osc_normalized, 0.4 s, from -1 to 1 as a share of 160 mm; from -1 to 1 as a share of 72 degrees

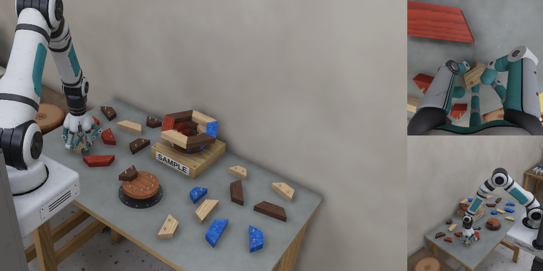R 485 223 21, 0 0 -100, 10 99 0, 41, tips 0 -25 151, 26 -8 108, 18 25 149, -17 25 149, -25 -9 108. Base. Camera -464 -790 1048, 72 39 -58, 52 -85 8

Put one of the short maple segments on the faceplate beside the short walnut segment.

[0.002, -0.063, 0.189, -0.001, 0.000, -0.028, 0.67, 0.000, 0.005, 0.006, 0.000, 0.000, 0.000, 0.000, 0.000, 0.000, -0.001, -0.006, 0.004, 0.000, 0.000, 0.000, 0.000, 0.000, 0.000]
